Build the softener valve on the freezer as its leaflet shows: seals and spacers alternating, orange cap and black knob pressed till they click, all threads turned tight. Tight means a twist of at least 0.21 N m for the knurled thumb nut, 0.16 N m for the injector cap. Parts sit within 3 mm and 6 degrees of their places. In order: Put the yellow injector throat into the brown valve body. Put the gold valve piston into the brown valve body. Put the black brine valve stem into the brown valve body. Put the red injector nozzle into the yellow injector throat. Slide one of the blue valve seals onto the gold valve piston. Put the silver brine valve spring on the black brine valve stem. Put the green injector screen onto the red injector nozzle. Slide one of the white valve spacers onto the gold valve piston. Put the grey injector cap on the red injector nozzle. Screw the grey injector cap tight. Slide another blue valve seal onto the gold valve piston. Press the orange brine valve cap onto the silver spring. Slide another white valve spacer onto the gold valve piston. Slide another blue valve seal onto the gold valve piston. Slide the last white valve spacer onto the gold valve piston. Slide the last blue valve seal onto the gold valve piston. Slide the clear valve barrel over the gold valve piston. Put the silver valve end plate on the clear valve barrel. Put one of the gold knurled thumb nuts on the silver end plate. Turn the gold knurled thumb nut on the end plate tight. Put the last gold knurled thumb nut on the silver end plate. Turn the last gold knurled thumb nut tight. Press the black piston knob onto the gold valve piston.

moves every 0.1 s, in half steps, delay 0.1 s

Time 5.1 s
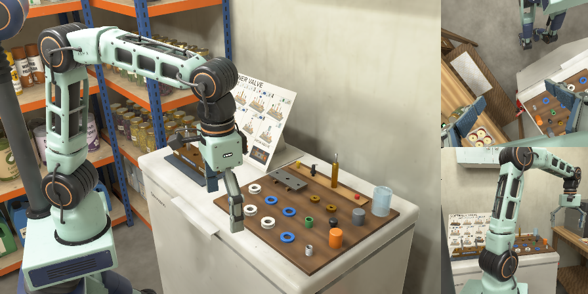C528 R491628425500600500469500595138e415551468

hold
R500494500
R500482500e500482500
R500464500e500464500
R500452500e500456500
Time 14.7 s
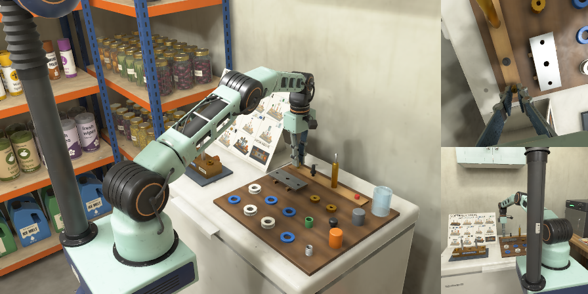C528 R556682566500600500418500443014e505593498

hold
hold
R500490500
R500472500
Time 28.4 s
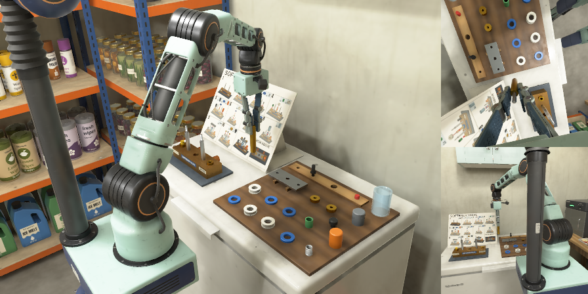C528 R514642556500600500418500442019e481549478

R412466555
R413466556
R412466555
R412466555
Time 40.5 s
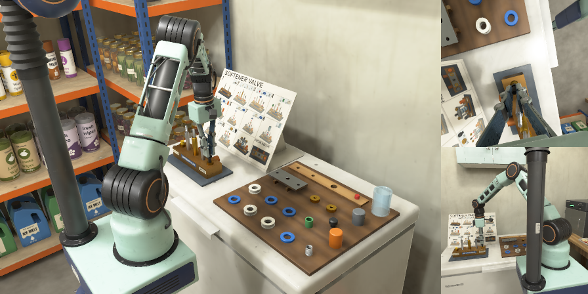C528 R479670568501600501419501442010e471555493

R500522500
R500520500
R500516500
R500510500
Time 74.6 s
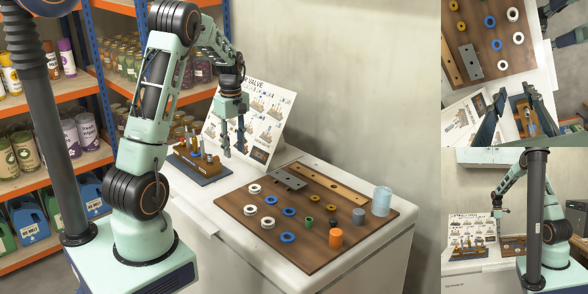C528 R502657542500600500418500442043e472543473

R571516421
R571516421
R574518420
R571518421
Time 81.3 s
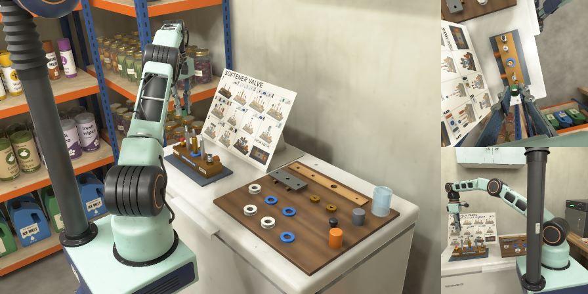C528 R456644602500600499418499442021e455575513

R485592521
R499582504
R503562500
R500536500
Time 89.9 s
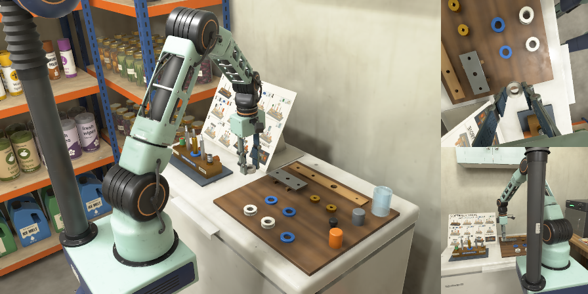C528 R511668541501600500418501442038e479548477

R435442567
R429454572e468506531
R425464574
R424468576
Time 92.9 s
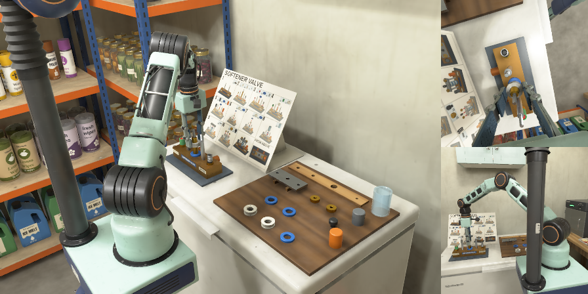C528 R466669587500600500418500442038e462566506

R500536500
R500524500
hold
R500502500
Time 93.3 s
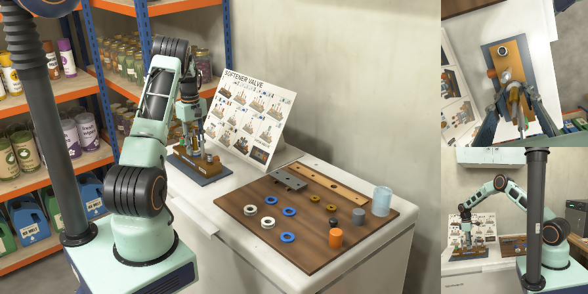C528 R466675587500600500418500442038e463569508

hold
hold
R500502500500500500515
hold
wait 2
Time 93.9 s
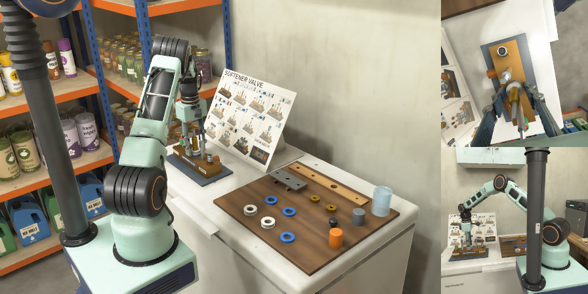C528 R466676587500600500418500442053e463569508

hold
hold
R500488500
R500468500
R500442500
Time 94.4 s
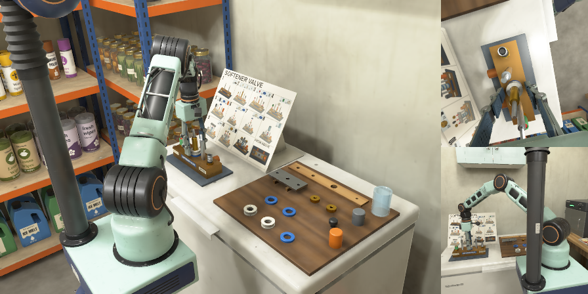C528 R466674587500600500418500442054e463569507

R500418500
R502400501
R500396500
R516408487
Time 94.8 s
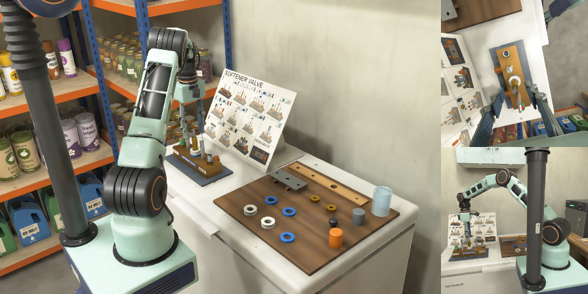C528 R466655587500600500418500442054e462563503

R545440464
R569472444
R578500435
R582516433
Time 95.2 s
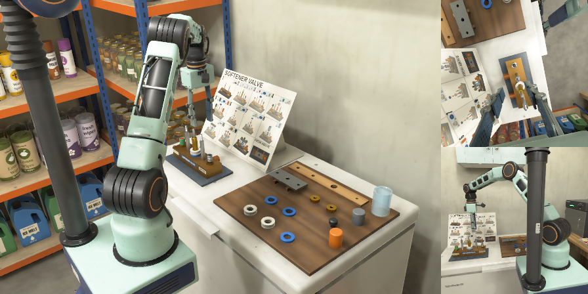C528 R477644578500600500418501442054e465555495

R584520434
R585520433
R583518432
R581518430
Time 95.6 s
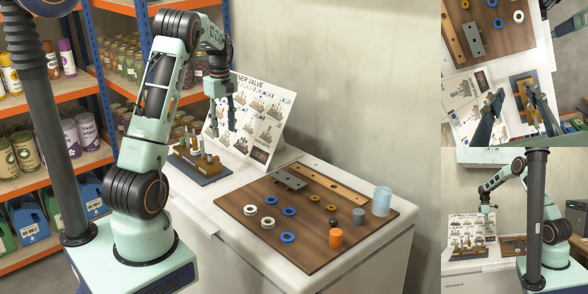C528 R495648563500600500418500442054e471549485

R583518431
R583520431
R582520433
R583518431
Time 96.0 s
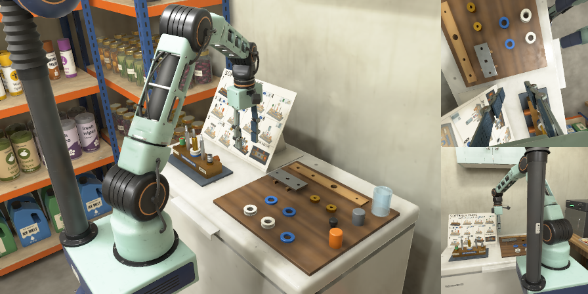C528 R513652548500600500419500442054e477547477

R584518434
R582520433
R582520433
R582518433
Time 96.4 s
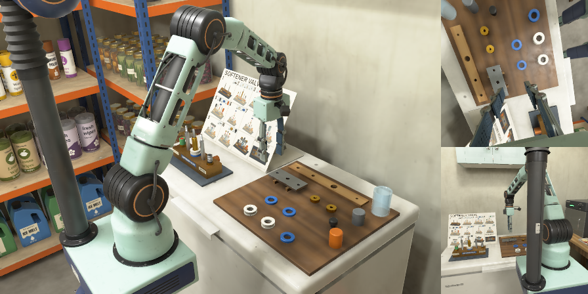C528 R531657533500600500419500442054e484547471

R583518431
R583518431e533512484
R582520433e535516486
R581520435e538520481
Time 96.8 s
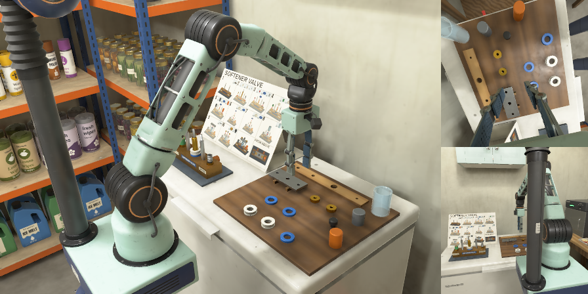C528 R550661517500600500418500442054e491549466

R583520431e542522479
R583518432e542524479
R582518433e544528480
R581520435e544532480
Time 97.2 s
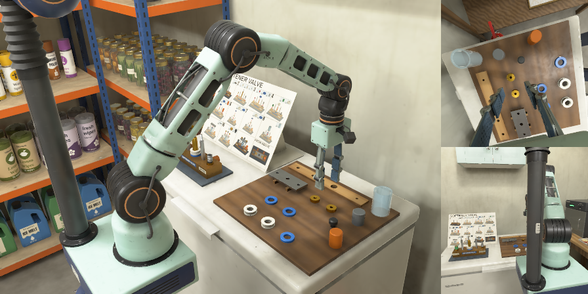C528 R568665502500600500419500442054e501554462

R577522437e544534480
R563524449e537532482
R540526467e527526490
R523520482e515516496
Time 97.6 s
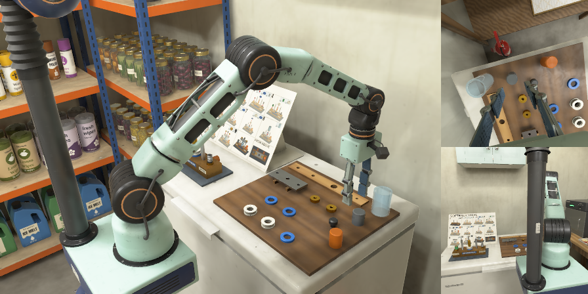C528 R583670490500600500419500442054e510562457

R507508493
hold
hold
hold
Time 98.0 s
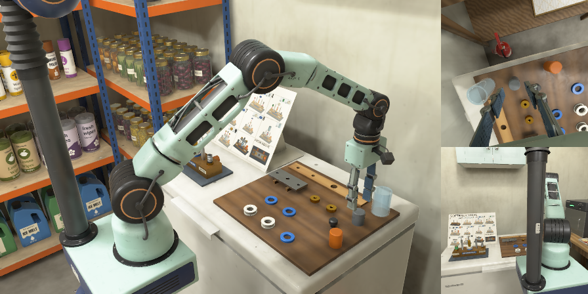C528 R585672488500600500418500442054e512564456

hold
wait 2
R502514501502500501497
R503528500
R501538498
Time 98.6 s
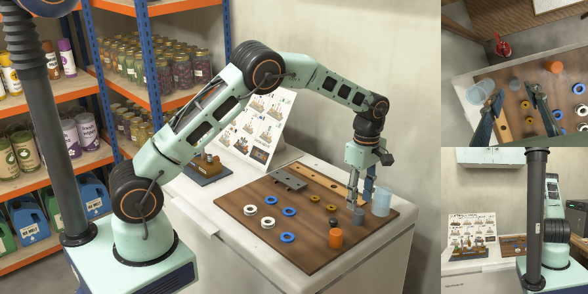C528 R585674488500600500418500442052e513564457

R500538497
R498536499
R500528500
R502514501
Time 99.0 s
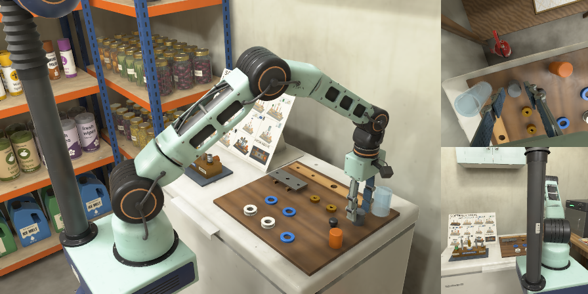C528 R585682488500600500418500442051e515568457

hold
R500500500
hold
R500500500500500500460
R500500500500500500460
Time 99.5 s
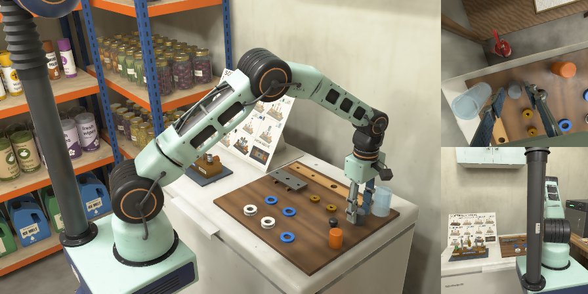C528 R585683488500600500418500442051e516569457

R500500500500500500460
R500500500500500500460
hold
hold
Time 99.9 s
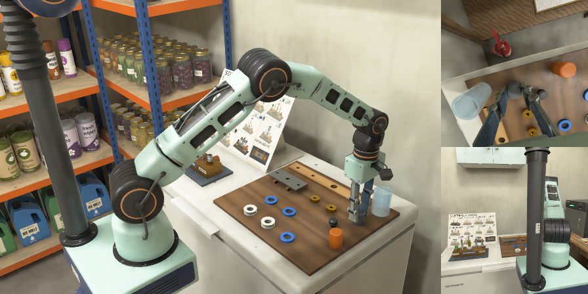C528 R585683488500600500418500442033e516569457

R500496500
R499480502
R494460505
R479440519500494500500
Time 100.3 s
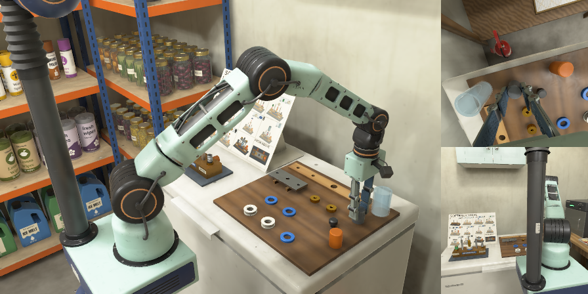C528 R585680488500600500418500442032e515568457

R461428534500488500500
R444438548497486500500
R430456561499484502500
R424472569499484502500
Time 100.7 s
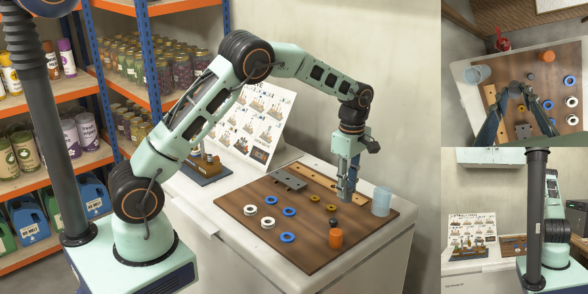C528 R575666497500600500424500435032e507559458

R422476568500486500500
R421478569500486500500
R420478571500486503500
R421480569500486503500
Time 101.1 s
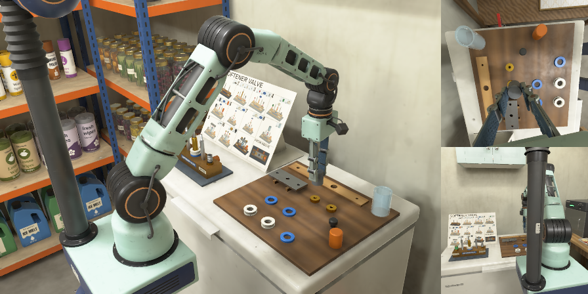C528 R558661512501600500432501427032e498552462

R419480570500484500500
R420478571500484500500
R421480569500486503500
R423480570500486503500
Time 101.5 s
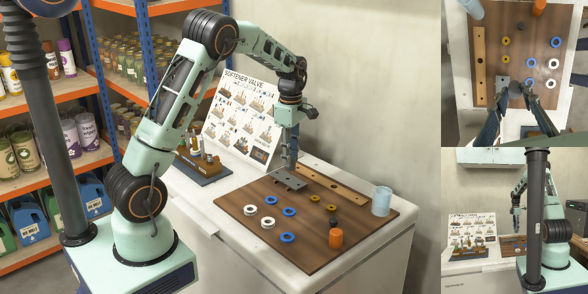C528 R540657528500600500441500419032e490549467

R421480569500484500500
R421480569500484500500
R421480569502486501500
R420480571502486501500
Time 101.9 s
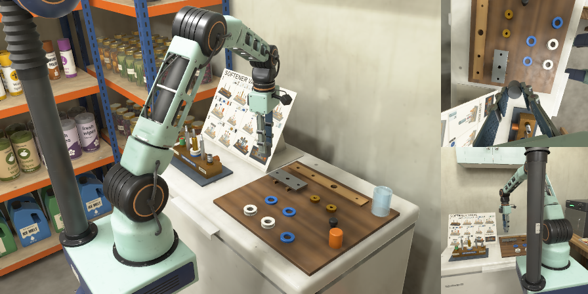C528 R523652543500600500450500413032e484548472

R421480569500486500500
R421480569500484500500
R421480569502484501500
R421480569502486501500
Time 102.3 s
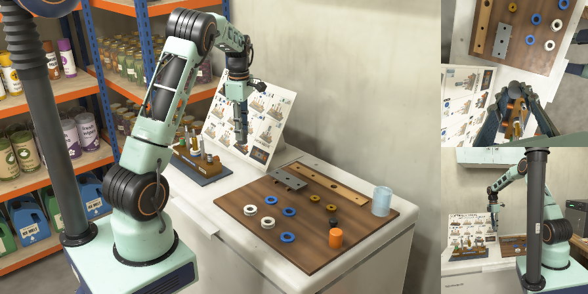C528 R505648559500600500461500408032e479549479

R420480568500486500500
R421480569500484500500
R421480569502486501500
R420480571502486501500
